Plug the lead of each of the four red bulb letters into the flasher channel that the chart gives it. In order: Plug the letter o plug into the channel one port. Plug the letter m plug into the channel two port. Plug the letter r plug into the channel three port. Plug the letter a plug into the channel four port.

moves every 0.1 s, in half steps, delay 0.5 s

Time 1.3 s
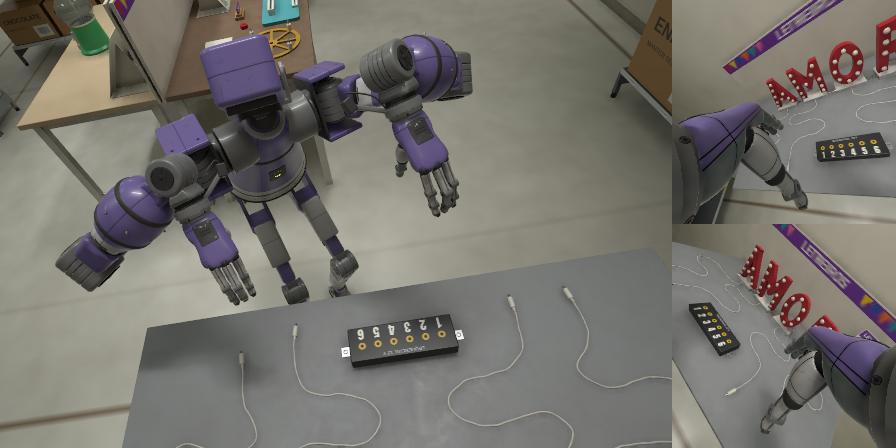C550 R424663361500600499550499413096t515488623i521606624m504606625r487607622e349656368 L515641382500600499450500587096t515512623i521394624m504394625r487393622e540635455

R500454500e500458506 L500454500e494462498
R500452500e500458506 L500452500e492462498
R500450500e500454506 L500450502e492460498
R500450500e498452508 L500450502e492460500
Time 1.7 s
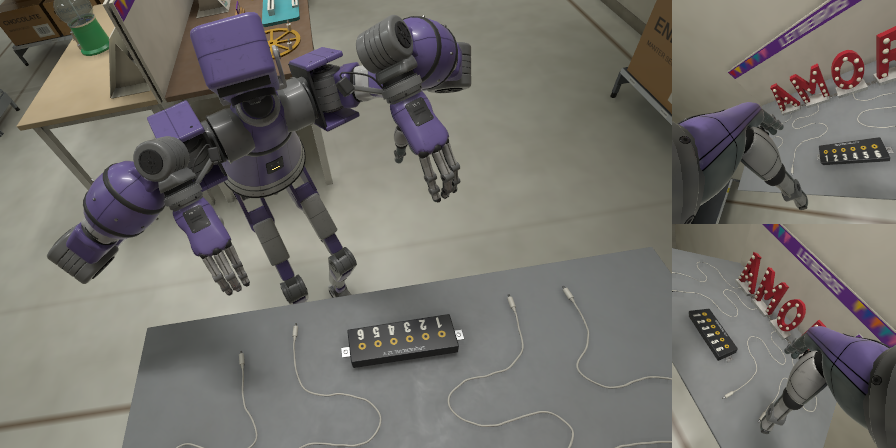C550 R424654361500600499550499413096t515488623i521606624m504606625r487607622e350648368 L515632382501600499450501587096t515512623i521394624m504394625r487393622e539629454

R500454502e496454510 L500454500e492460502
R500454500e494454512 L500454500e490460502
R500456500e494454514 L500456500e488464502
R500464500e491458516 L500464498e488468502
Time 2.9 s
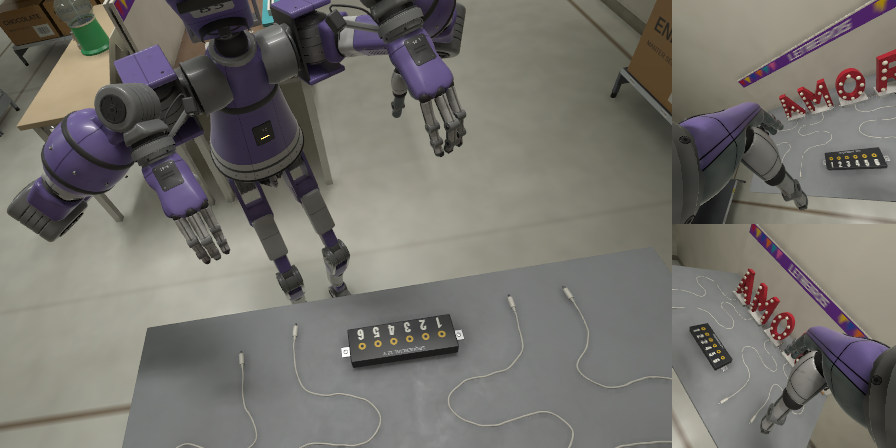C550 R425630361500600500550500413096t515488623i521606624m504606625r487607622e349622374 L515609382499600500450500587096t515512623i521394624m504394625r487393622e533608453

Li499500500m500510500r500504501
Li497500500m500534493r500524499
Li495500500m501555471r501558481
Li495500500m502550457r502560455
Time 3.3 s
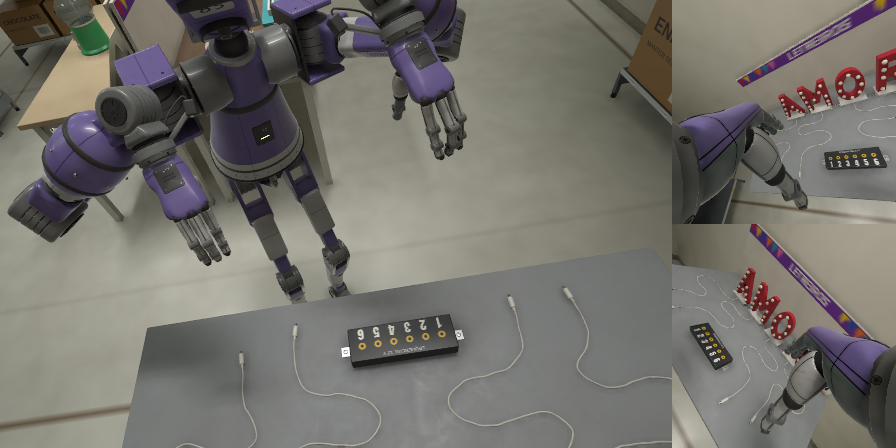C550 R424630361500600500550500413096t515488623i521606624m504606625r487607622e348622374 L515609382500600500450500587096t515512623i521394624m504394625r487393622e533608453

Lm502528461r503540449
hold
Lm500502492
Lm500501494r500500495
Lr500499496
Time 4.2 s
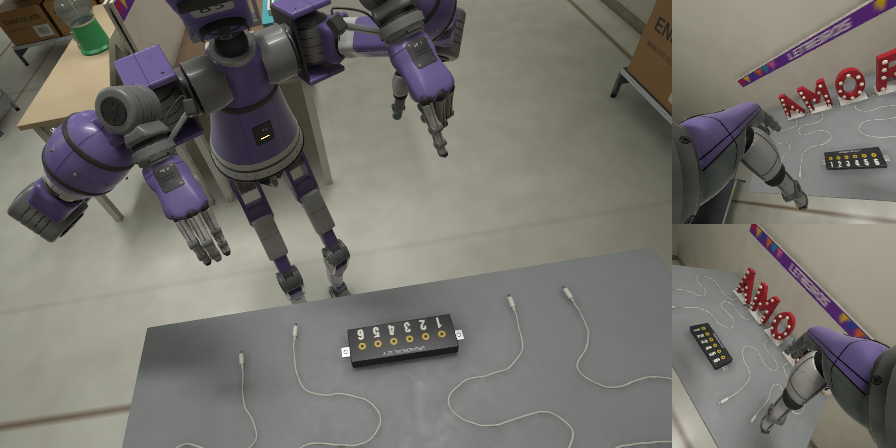C550 R424630361500600500550500413096t515488623i521606624m504606625r487607622e348622374 L515609382500600500450500587072t515512623i515395624m506456578r490461569e533608453

L519580519528534499500e517524525
L523596527534542501500e519530529
L525608535536550505500e519536533
L525620543536556509500e521540541
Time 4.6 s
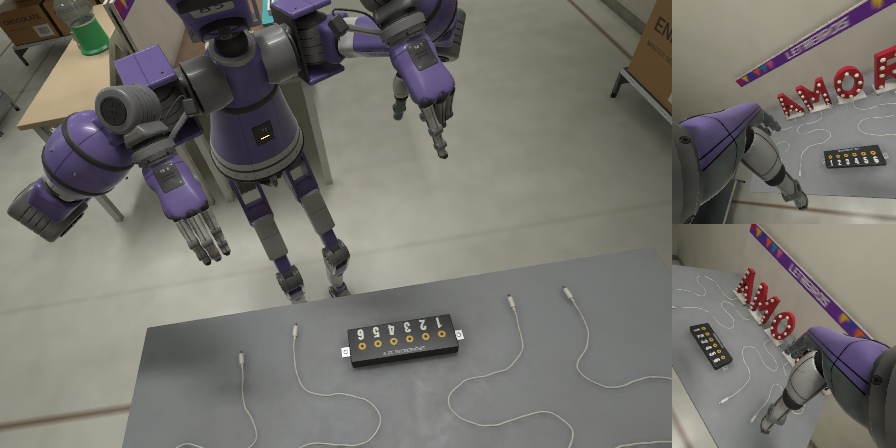C550 R424630361500600500550500413096t515488623i521606624m504606625r487607622e348622374 L515610382500600502452498588072t515512623i515395624m506457574r490460566e533609453

L522624553534560515500e521540547
L522632565533562523500e520542551
L518634575529564529500e518542557
L513630582521562535500e516540561
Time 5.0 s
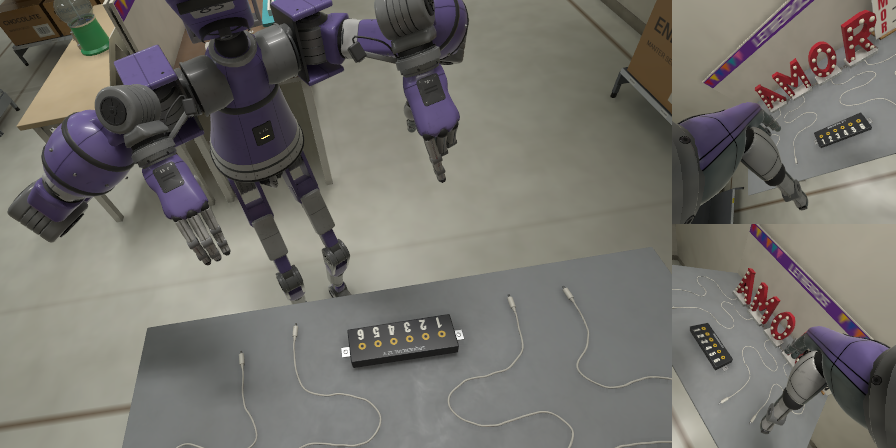C550 R424630361500600500550500413096t515488623i521606624m504606625r487607622e348622374 L519625387504598521474481595072t515512623i515395624m506457574r490460566e536614457

L509620584513556538500e512534562
L505614588509550542500e508534562
L501606590503544544500e506528564
L497594586495536542500e504522560
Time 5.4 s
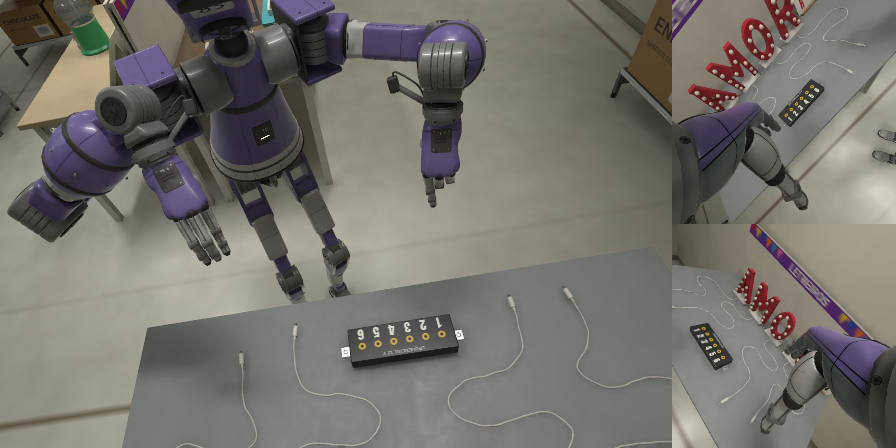C550 R424630361500600500550500413096t515488623i521606624m504606625r487607622e348622374 L524652399508590542518457588072t515512623i515395624m506457574r490460566e541623467

L495582582491528538500e502516558
L494570576489520534500e500512552
L494556564489514528500e499510544
L494546552489510524500e499506534
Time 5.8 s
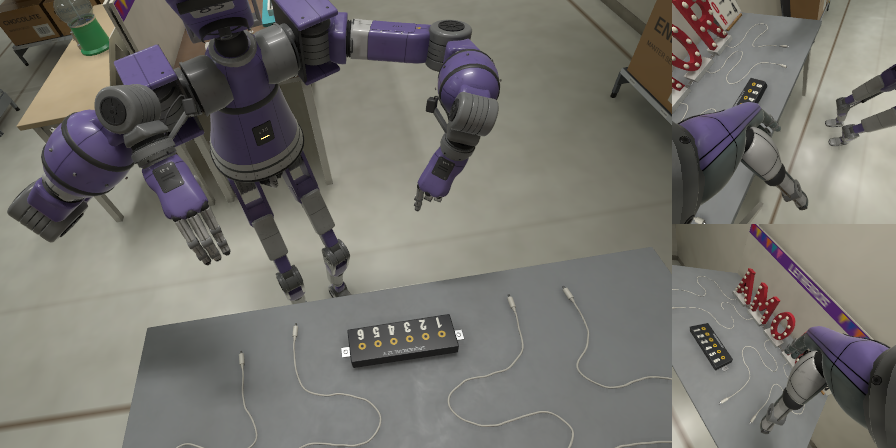C550 R424630361500600500550500413096t515488623i521606624m504606625r487607622e348622374 L526681419501587550568462563072t515512623i515395624m506457574r490460566e543632483

L495534540491506518500
L497522528494504512500
L497512518
hold
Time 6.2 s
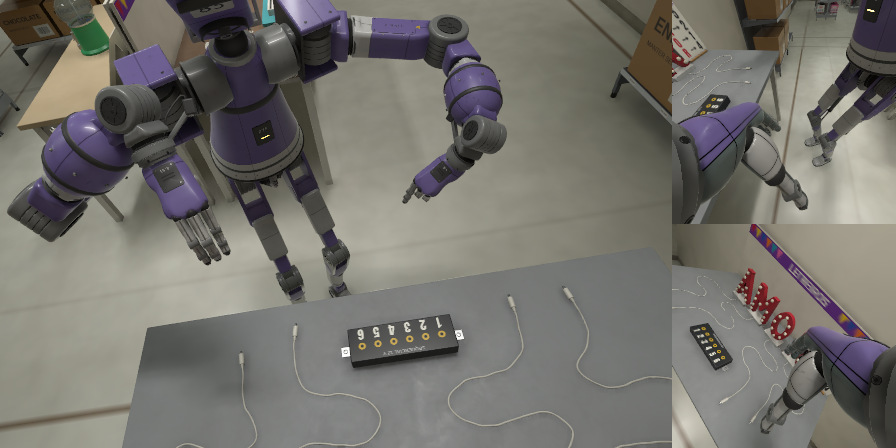C550 R424630361500600500550500413096t515488623i521606624m504606625r487607622e348621374 L524696434489588546584484551072t515512623i515395624m506457574r490460566e544634492

L500500500500500500500
hold
hold
hold
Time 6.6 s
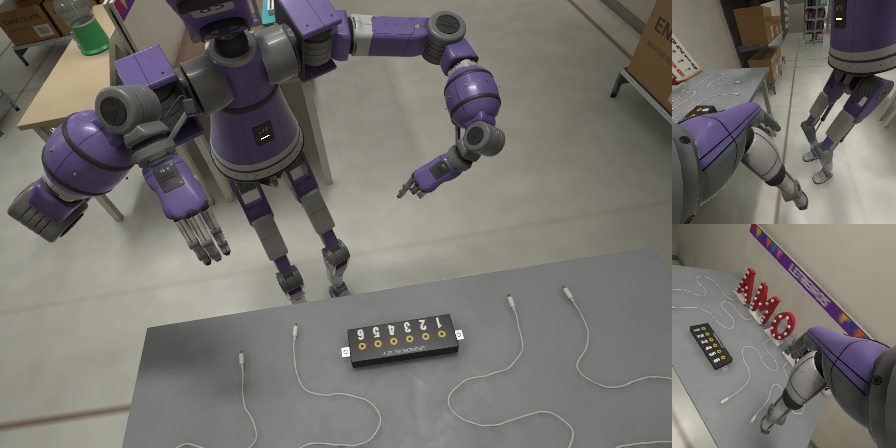C550 R424630361500600500550500413096t515488623i521606624m504606625r487607622e348622374 L523704443479589541588499547072t515512623i515395624m506457574r490460566e543636499

Ri499500500m500493500r500499500
Ri497500500m500467494r500480501
Ri495500500m501444473r501448487
Ri495500500m502448456r502437457
Rm501471460r502456447
Rm501491478r502484459
Rm501498493r501498485
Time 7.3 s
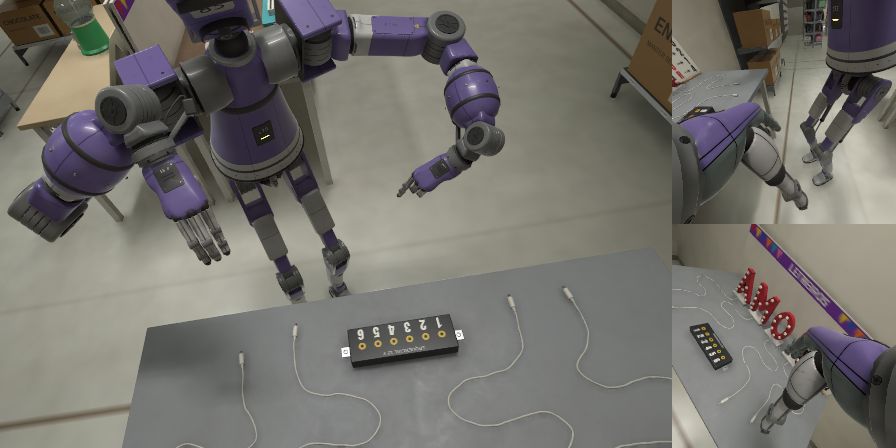C550 R424630361500600500550500413096t515488623i521606624m504605625r487607622e348622374 L523704444479589540588500547072t515512623i515395624m506457574r490460566e543636499

Rm501499494r500500494
Rm500500495
R502500500
R504502504502498498500
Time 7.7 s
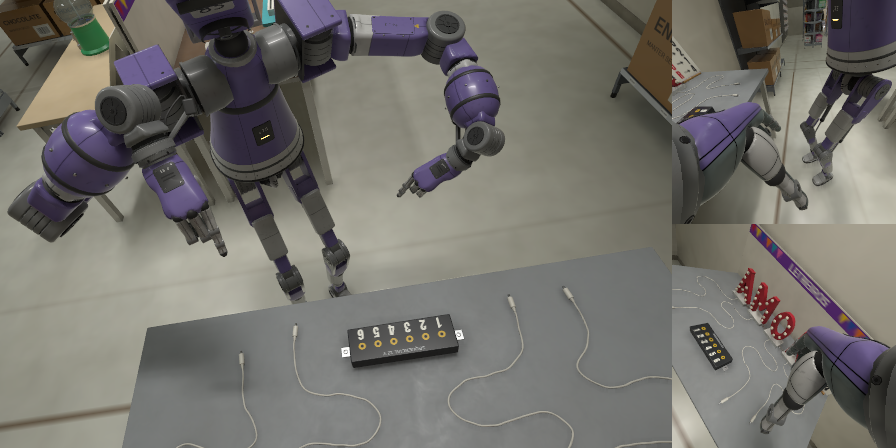C550 R424630361500600500550500413072t515488623i515605624m506545582r489540577e348622374 L523704444479589540588500547072t515512623i515395624m506457574r490460566e543636499

R506506508504496496500
R508508512508494494500
R511510516510492490500e486500508
R513510522514492488500e482498509
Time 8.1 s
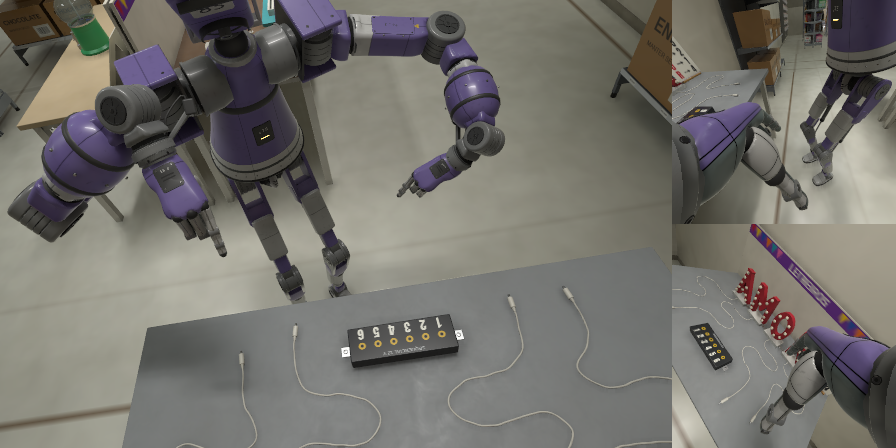C550 R424630361500600500550500413072t515488623i515605624m506544575r490540566e349622374 L523704444479589540588500547072t515512623i515395624m506457574r490460566e543636499

R515510530518490485500e478500513
R519512539523488481500e471500517
R523510545527488479500e469498517
R524506553531488475500e473502517
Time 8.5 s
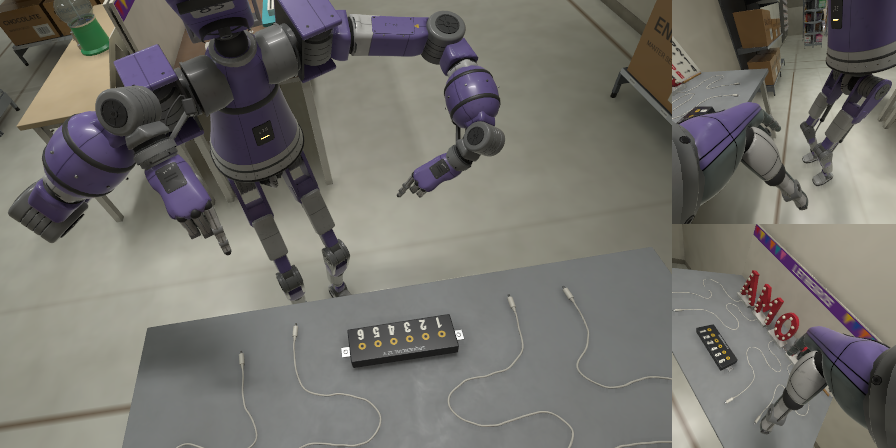C550 R426631362503600503552501415072t515488623i515605624m506544574r490540566e348622374 L523704444479589540588500547072t515512623i515395624m506457574r490460566e543636499

R526498559535488471500e471504519
R526492563543490467500e463502525
R526480565551494464500e463500527
R526466565557500460500e463500529
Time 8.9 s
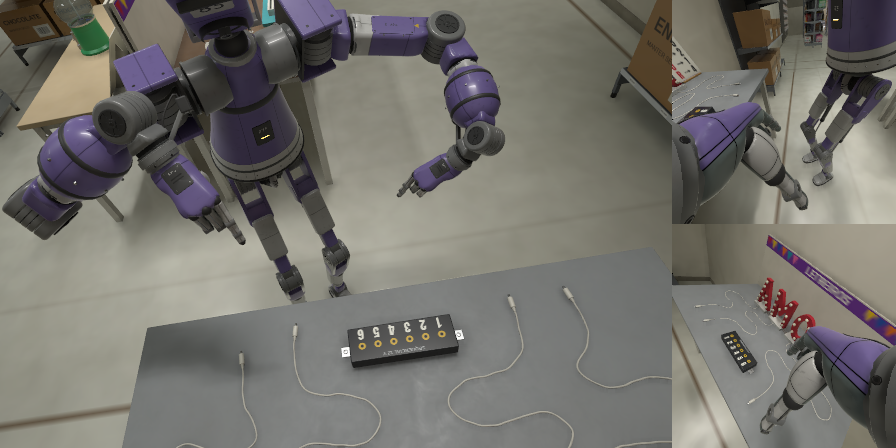C550 R429633369512598516558506419072t515488623i515605624m506544574r490540566e343622377 L523704444479589540588500547072t515512623i515395624m506457574r490460566e543636499

R528452559565504458500e467500527
R528434549573508454500e469498527
R527420531581514455500e471498525
R522412505589522455500e477500523
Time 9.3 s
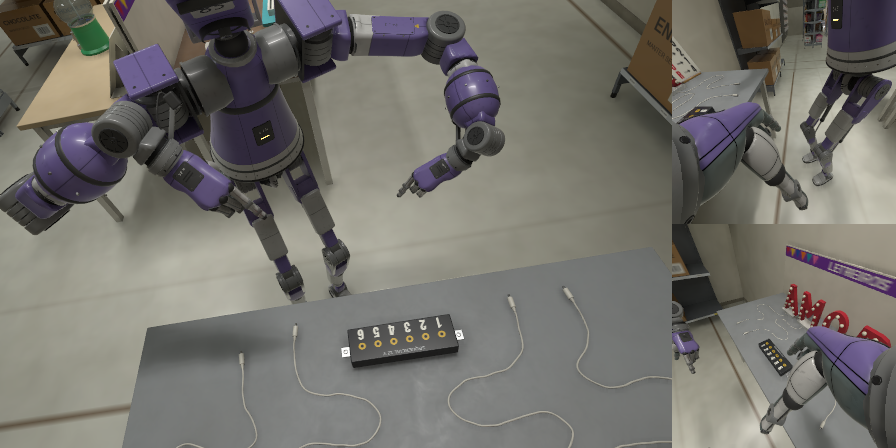C550 R435633382528586542567514427072t515488623i515605624m506544574r490540566e337622381 L523704444479589540588500547072t515512623i515395624m506457574r490460566e543636499

R517408475593528457500e477502521
R510416442599534459500e477500521
R501430412603540463500e483496519
R492452382607544467500e483498517
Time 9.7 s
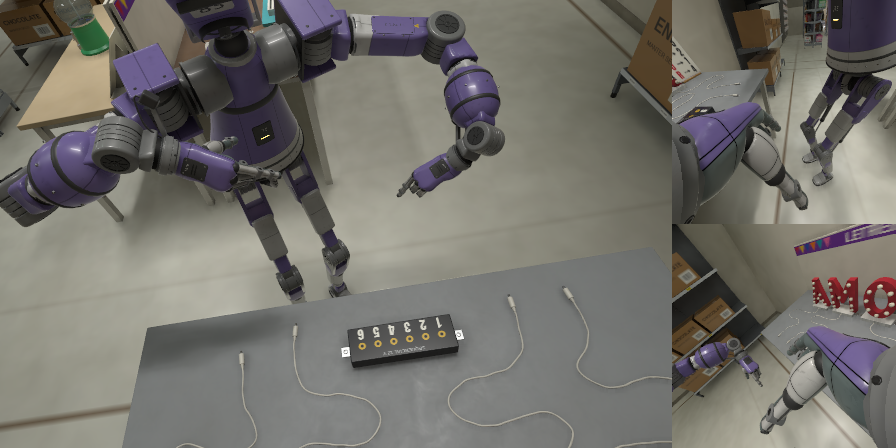C550 R443619397553539575572527436072t515488623i515605624m506544574r490540566e329622387 L523704444479589540588500547072t515512623i515395624m506457574r490460566e543636499

R482484359609548471500
R475522351609550477500
R467560349613552484500
R460594363612550490500
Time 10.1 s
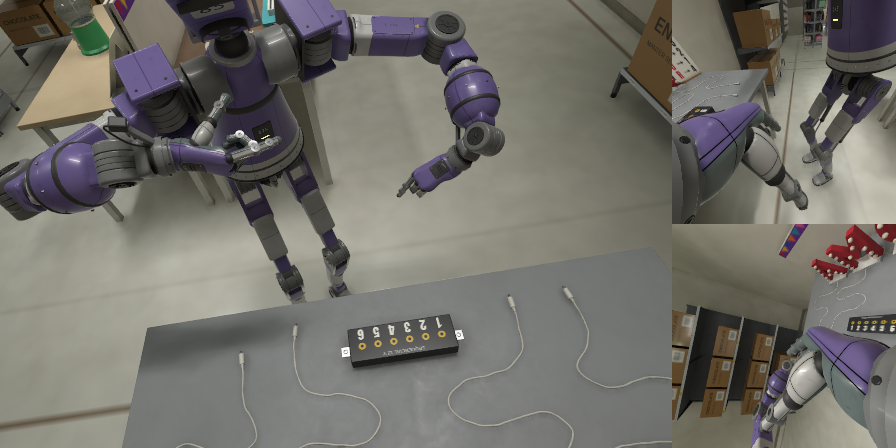C550 R446600392568479570570545445072t515488623i515605624m506544574r490540566e326622390 L523704444479589540588500547072t515512623i515395624m506457574r490460566e543636499

R460626381612548494500
R461652405614546496500
R464672431614544500500
R465682459612542504500
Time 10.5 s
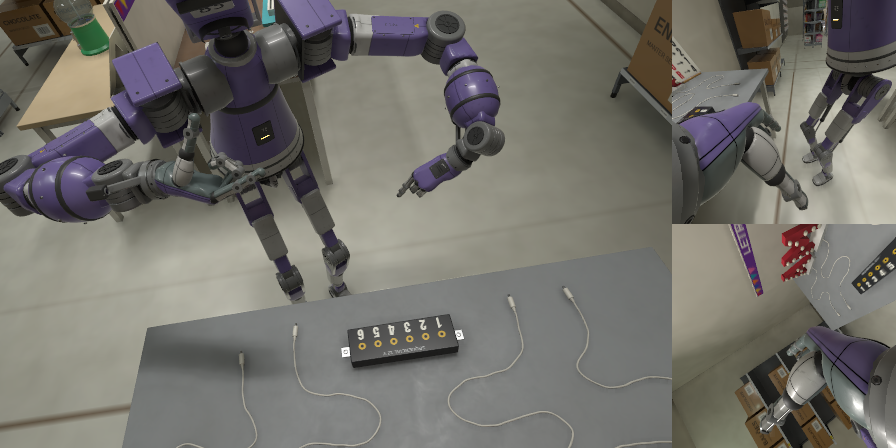C550 R444594362573432506566567467072t515488623i515605624m506544574r490540566e324622393 L523704444479589540588500547072t515512623i515395624m506457574r490460566e543636499

R464680487606540505500
R462676511606540507500
R461662533600538509500
R458650551598536511500
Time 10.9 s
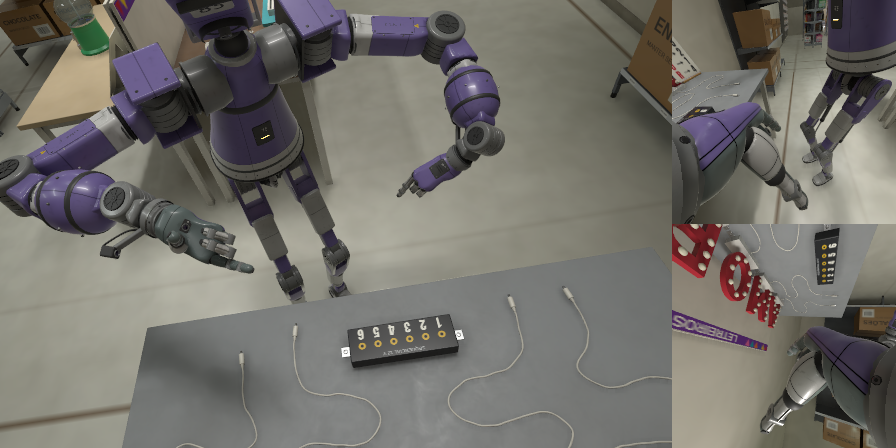C550 R435620333558455433565576505072t515488623i515605624m506544574r490540566e324623393 L523704444479589540588500547072t515512623i515395624m506457574r490460566e543636499

R458630563592536513500
R458610573588534515500e516510487
R459590579582532517500e514508488
R463572581578530516500e512510490
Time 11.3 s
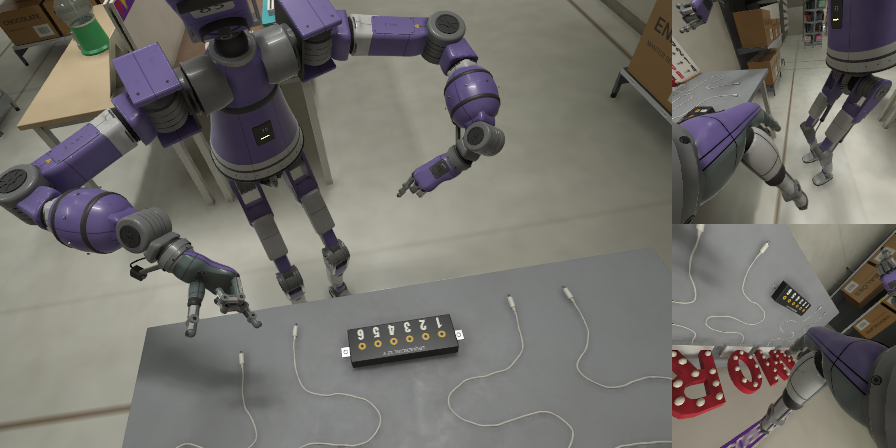C550 R425665329530532410570557543072t515488623i515605624m506544574r490540566e328627389 L523704444479589540588500547072t515512623i515395624m506457574r490460566e543636499

R471554579572526514500e512514490
R476538575566524512500e510512492
R480524569560520512500
R484514562554518510500
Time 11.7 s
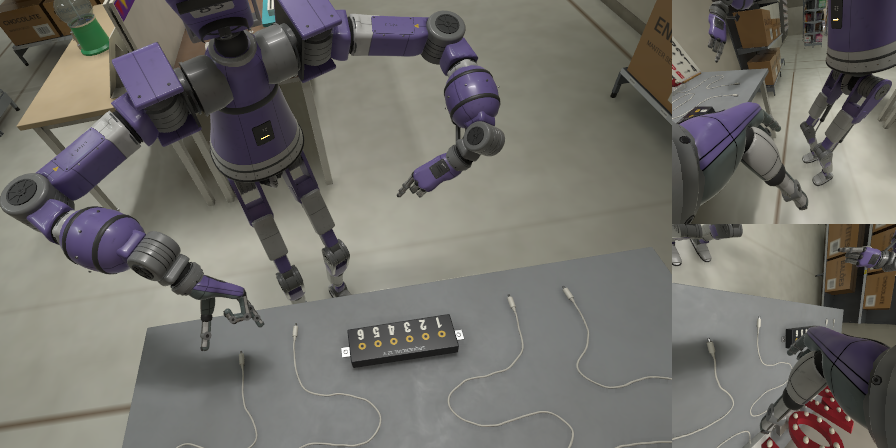C550 R415693344504583445578532554072t515488623i515605624m506544574r490540566e331630386 L523704444479589540588500547072t515512623i515395624m506457574r490460566e543636499

R488508556548516510500
R493502546542514507500
R495498538536510505500
R495496530530508505500
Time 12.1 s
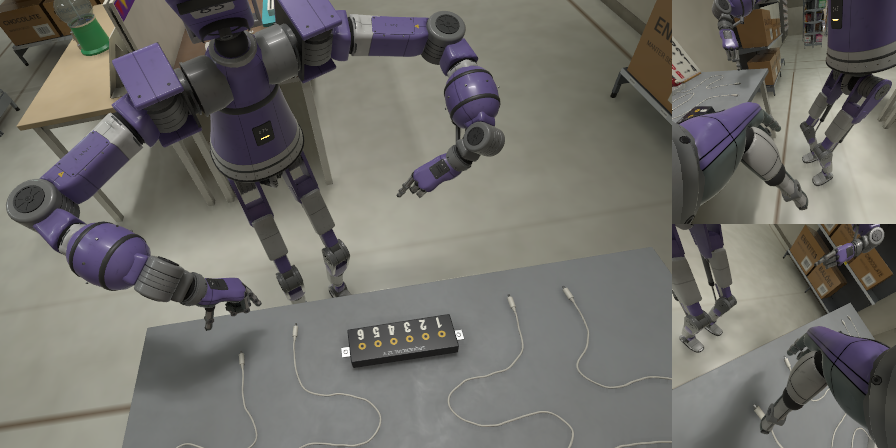C550 R408704360490599487585515550072t515488623i515605624m506544574r490540566e333632385 L523705444479589540588500547072t515512623i515395624m506457574r490460566e543636499

R497496522522506505500
R498498514516504503500
R500498508
R500498504504502500500
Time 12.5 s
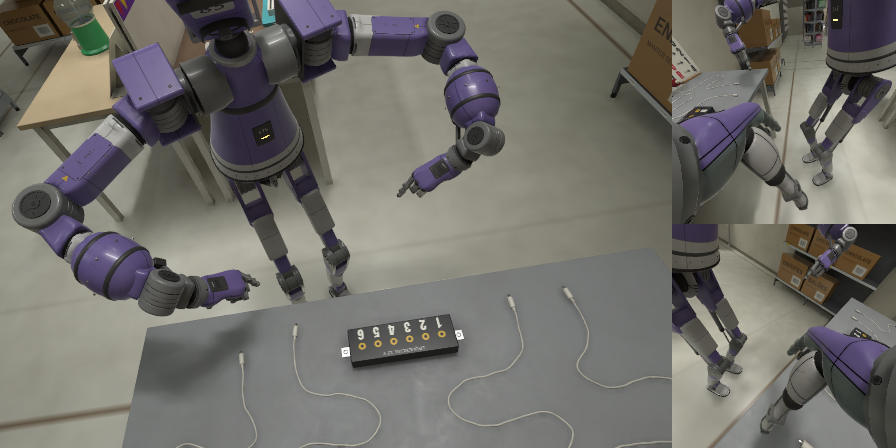C550 R405706374483596523590505544072t515488623i515605624m506544574r490540566e334634385 L523704444479589540588500547072t515512623i515395624m506457574r490460566e543636499

hold
hold
hold
B501501499
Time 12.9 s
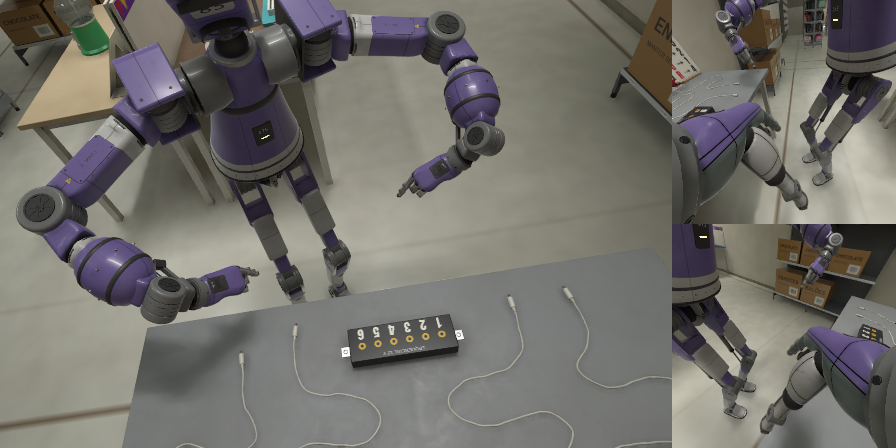C550 R404705380482589541592500540072t515488623i515605624m506544574r490540566e335636384 L523704444479589540588500547072t515512623i515395624m506457574r490460566e543636499

B504504496
L500500500 B510509490
B517514484
B523519478
B529523473
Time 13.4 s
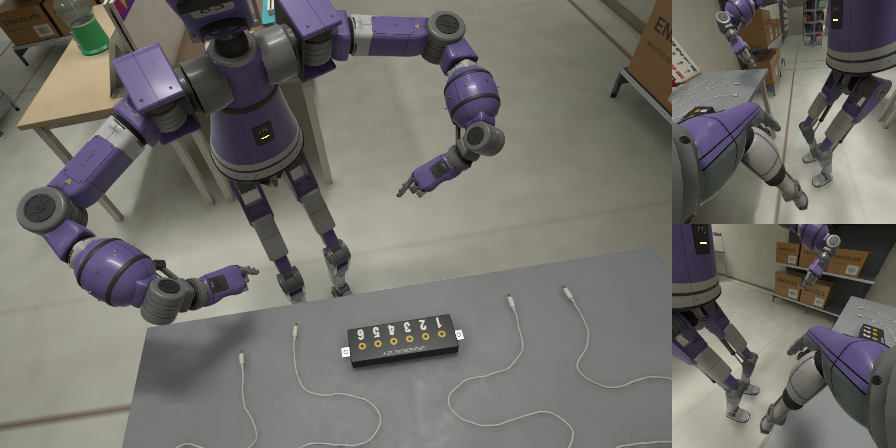C550 R405704380482589542592500539072t515488623i515605624m506544574r490540566e335636384 L523704444479589540588500547072t515512623i515395624m506457574r490460566e543636499

B533527468
B537531464
B540533462
B543535459
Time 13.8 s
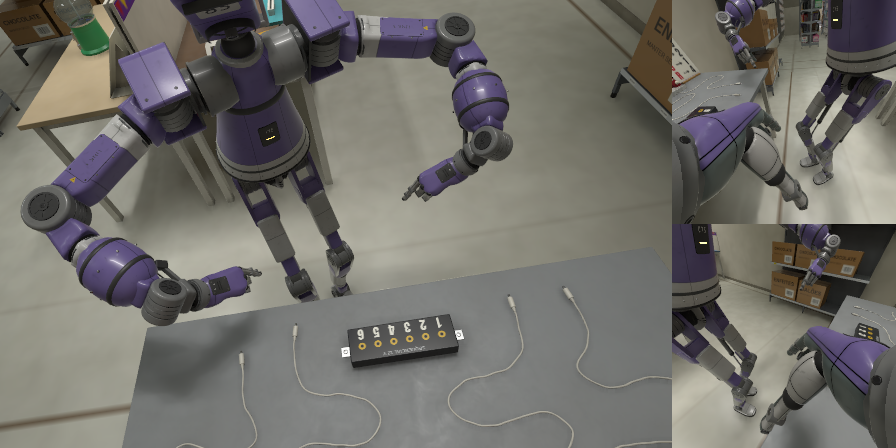C550 R407704378484589543593500536072t515488623i515605624m506544574r490540566e337636385 L527704438480589541590500544072t515512623i515395624m506457574r490460566e548636494

B545536457
B545536457
B545536458
B544535459
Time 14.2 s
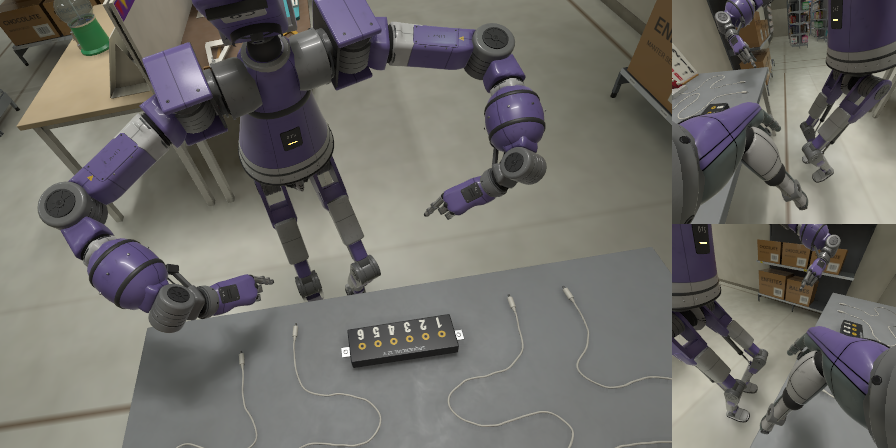C550 R415704373488589544596500527072t515488623i515605624m506544574r490540566e346636386 L540704421484589543594500535072t515512623i515395624m506457574r490460566e566636476

B541532461
B537530464
B532526469
B528523473
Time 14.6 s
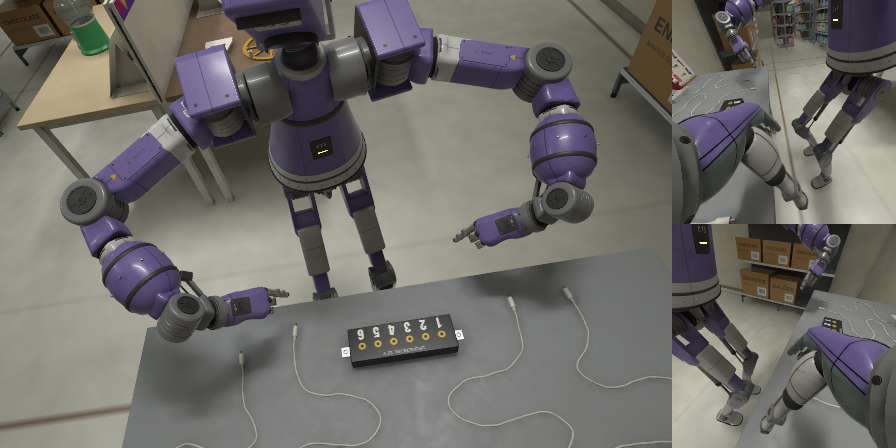C550 R424704365494589545599500515072t515488623i515605624m506544574r490540566e357636387 L555704397490589544597500523072t515512623i515395624m506457574r490460566e586636449

B523519478
B517514484
B510509490
hold
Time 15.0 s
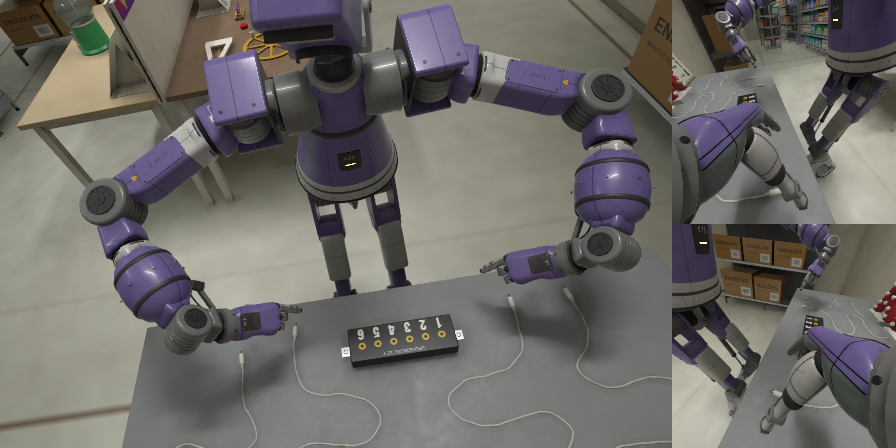C550 R432704356499589546600500503072t515488623i515605624m506544574r490540566e367636386 L565704374495589545599500512072t515512623i515395624m506457574r490460566e602636421

hold
hold
hold
hold
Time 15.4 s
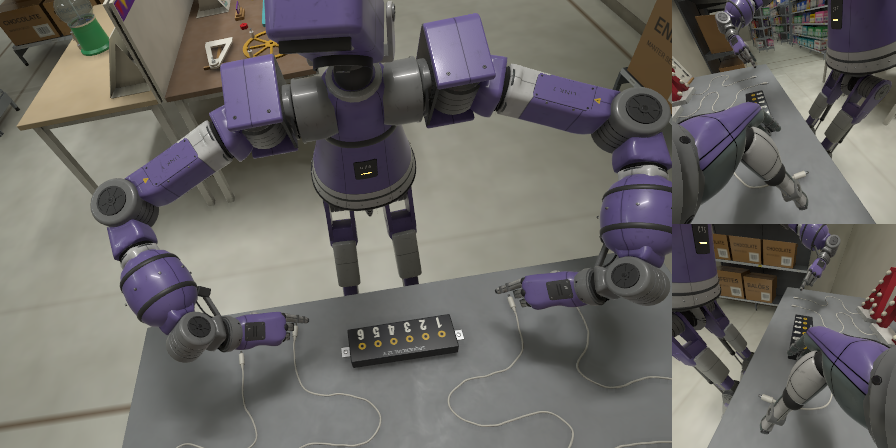C550 R436704352501589546600500498072t515488623i515605624m506544574r490540566e374636385 L569705361497589546600500506072t515512623i515395624m506457574r490460566e610636404

hold
R500514502t500501500i500495501 L500514500t500499500i500505501
R498530502t500506502i500488502 L498530502t500494502i500512502
R498546502t500511501i500483497 L498546500t500489501i500517497
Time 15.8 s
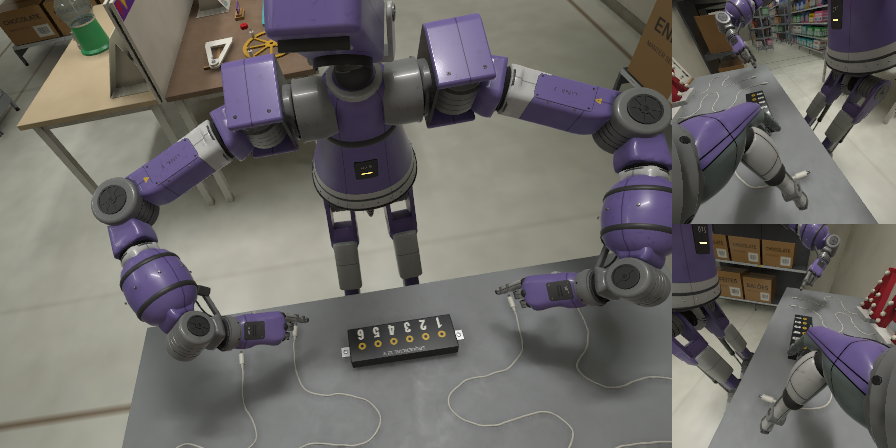C550 R435704352502589546600500497072t515488623i515605624m506544574r490540566e374636385 L569704361497589545600500506072t515512623i515395624m506457574r490460566e611636403

R500554500t500514500i500486494 L500554500t500486501i500514494
R500560502t500512498i500488487 L500560502t500488498i500512487
R498562502t500509494i501489486 L498562500t500491493i501511485
R498558502t500510487i501489489 L498558500t500490487i501511489
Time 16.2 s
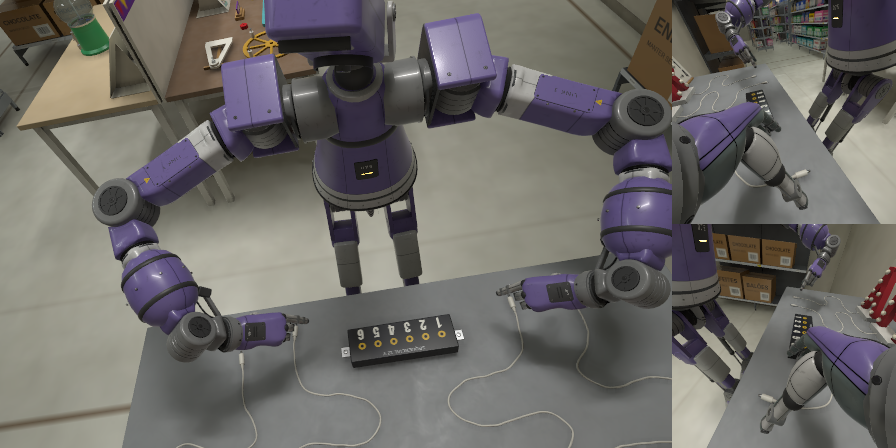C550 R435707352502589546600500497068t515489623i515600625m506544574r490540566e375637385 L569707361497589545600500506067t515511623i515400625m506457574r490460566e611637402

R500550500t500511485i501490495 L498550500t500489484i501510495
R500540500t501511488i501492499 L500540500t501489488i501506499
R500528502t501511494 L500530500t501488494i501505500
R500516502t501510498 Li500501500
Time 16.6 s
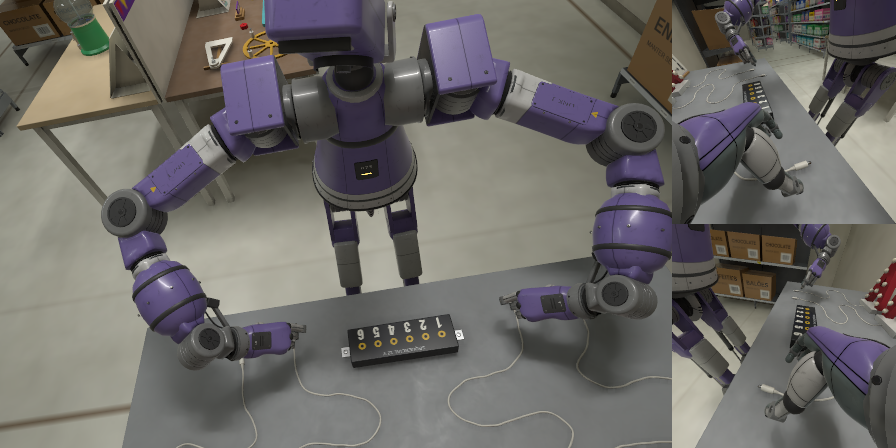C550 R435720352502589546600500497042t515505622i515580613m506544574r490540566e377643383 L569720361497589546600500506042t515495623i515420613m506457574r490460566e608643399

Rt500501499i501497499 L500504500t500499499i501504499
Ri500500499 Li500501500
Rt500500499 L500500500500502500500t500500499
Lt500497500
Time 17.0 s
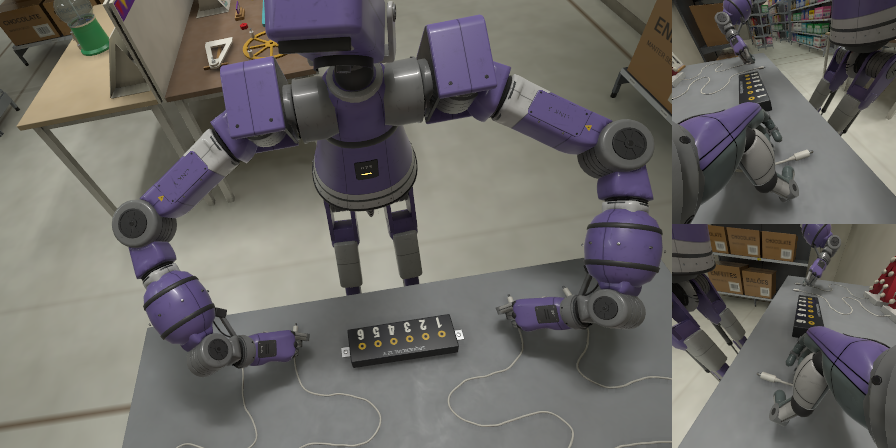C550 R435728353502589546600500497023t516519607i517569608m506544574r490540566e380647381 L569729361497589546600500506023t516481607i517429608m506457574r490460566e605648397

Rt500502500i500499500 Lt501496500
R500502502t500503499i500496499m500500499r500500499 Lt500498500i500503499m500500499r500500499
R506508512t500501500i500499500m501500500r501500500 Lt501500500i500501500m500499500r499500500
R511514526t501504499i501497499m500500499r500500499e496498504 Lt500499500i500499500r500500501
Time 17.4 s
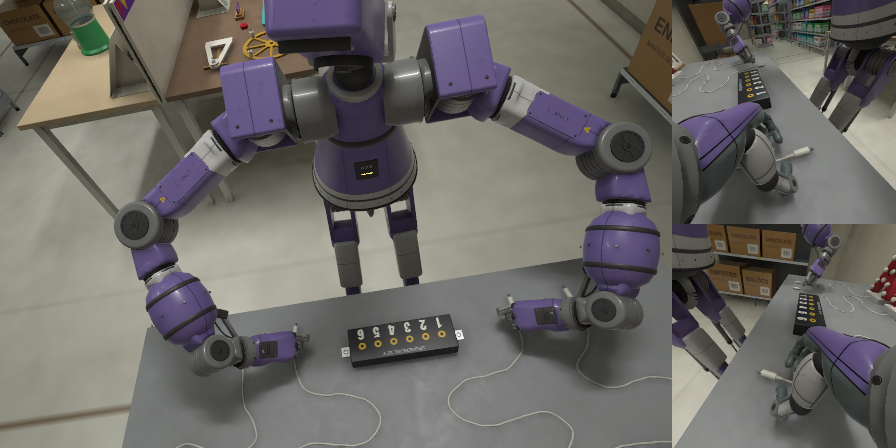C550 R435729353502589546600500497020t516521607i517568607m506544574r490540566e380648381 L569729361497589545600500506020t516479606i517432607m506457574r490460566e605648397

R511522530t501501501i500502501m500500501r500500501 Li500498500m500500501r500500501e500494496
R509528526 Li500499500
R507530518t500499501
R504526508t500502500i500497500
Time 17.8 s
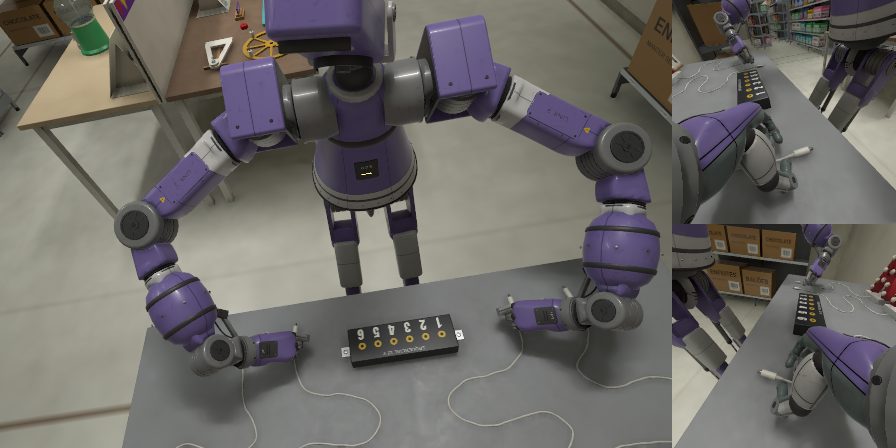C550 R435730354502589546600500497016t517524606i517567607m506544574r490540566e380648382 L569729361498589545600500505016t517476606i517433607m506457573r490460565e605648397

R502514502t500505500i500495500
R500508500
Ri500495500
R498506502i500496500
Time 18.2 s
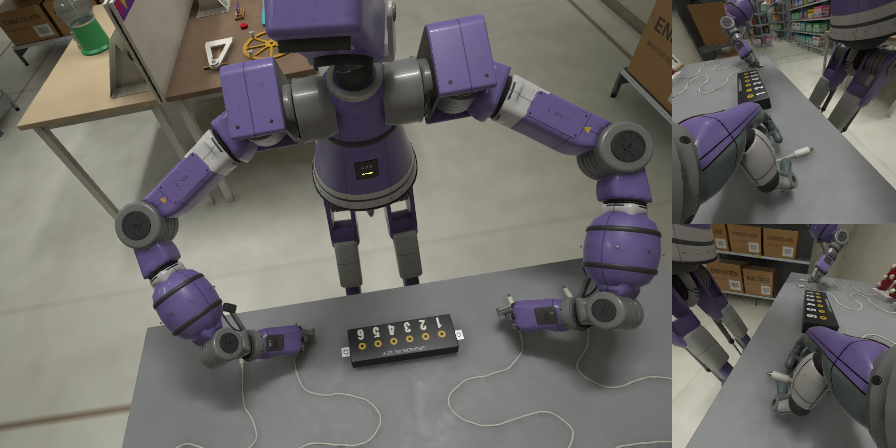C550 R437735359502589546600500497015t517526607i517568608m506544574r490540566e380649382 L569729361498589545600500505016t517475606i517431607m506457574r490460566e605647396

Rt499502500i501496500
Rt499502501i501496501
Rt499503501i501496501
Rt499504501i500496501
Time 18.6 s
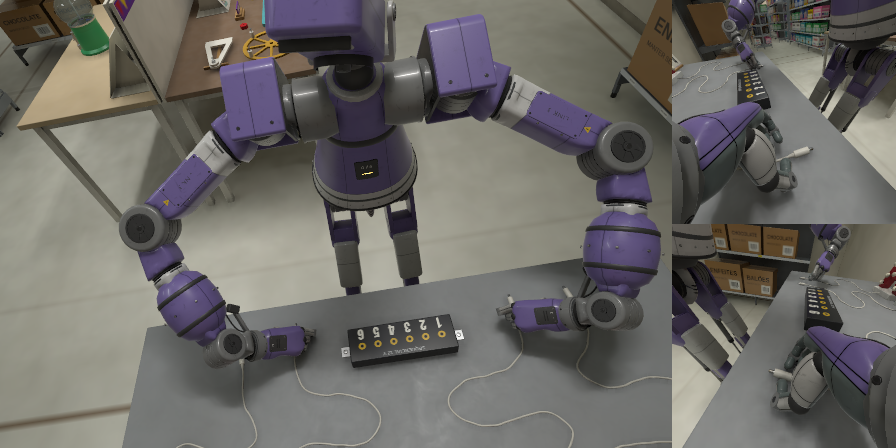C550 R438736359502589546600500497010t519529606i518564607m506544574r490540567e381650382 L569729361498589545600500505016t517475606i517431607m506457574r490460566e605647396

Ri500495500
Rt498500500i499500500
Rt499502498i500497498m500500499r500500499
Rt499506496i501494496m500500497r500500497
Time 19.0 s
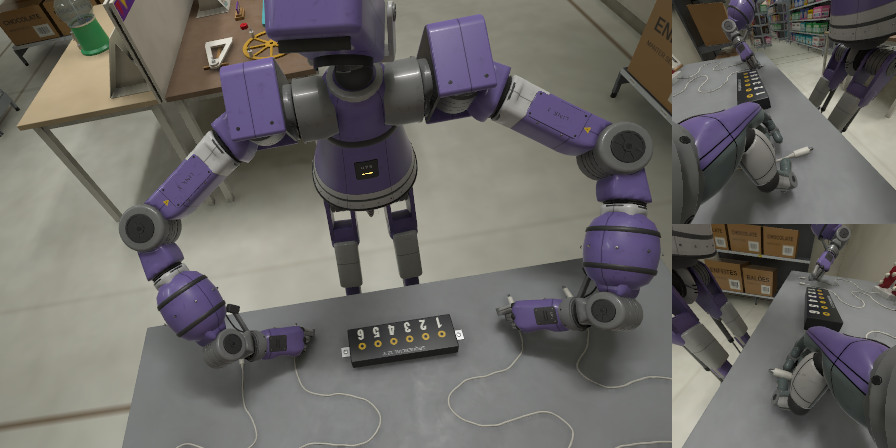C550 R438737359502589545600500497005t519531606i519559607m506544574r490540567e381650382 L569729361498589545600500505016t517475606i517431607m506457574r490460566e605647396

Rt500508496i502492496
Rm500500497r500500497
R498496502t500508497i501492497m500500497r500500497
R500488502m500500497
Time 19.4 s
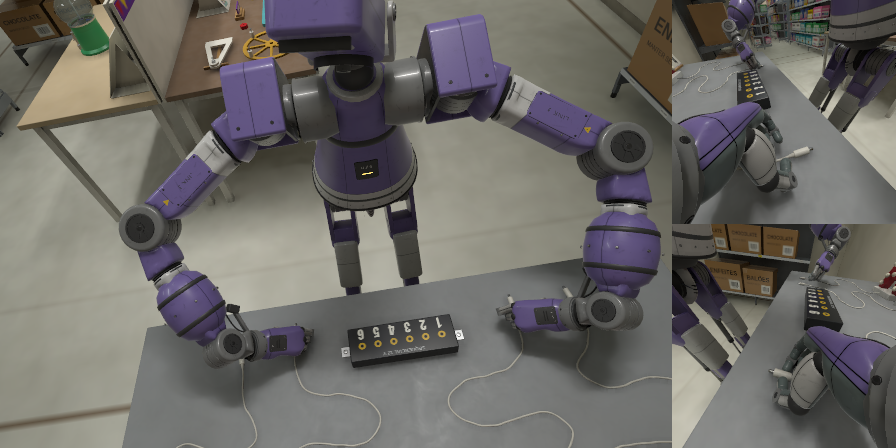C550 R438736359502589545600500497002t519533606i519557608m506544574r490540567e381650382 L569729361498589545600500505016t517475606i517431607m506457574r490460566e605647396

R500478500t500506498i501493497m500500497r500500497
R500472500t500503499i501496498m500500497r500501497
R500472500t500502499m500500497
R500474500m500500497r500501497
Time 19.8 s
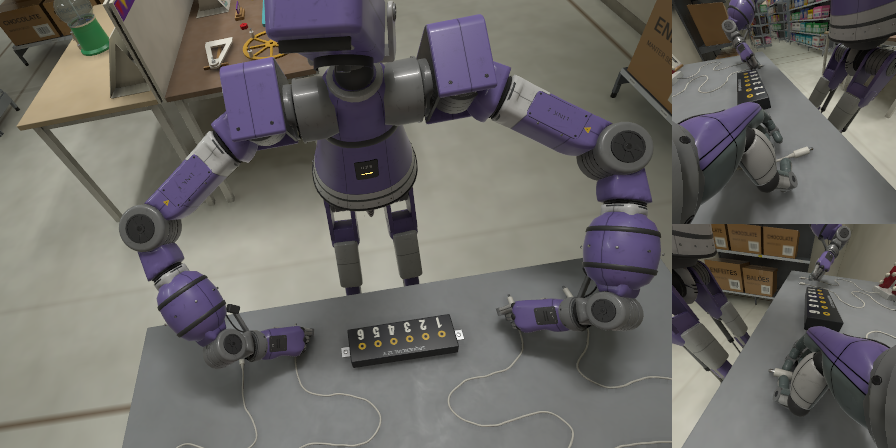C550 R438737359502589545600500497000t519535605i520556607m506544571r490540563e381650382 L569729361498589545600500505016t517475606i517431607m506457574r490460566e605647396

R500484500i500496498m500500497r500501498
R500494500m500501498
hold
hold
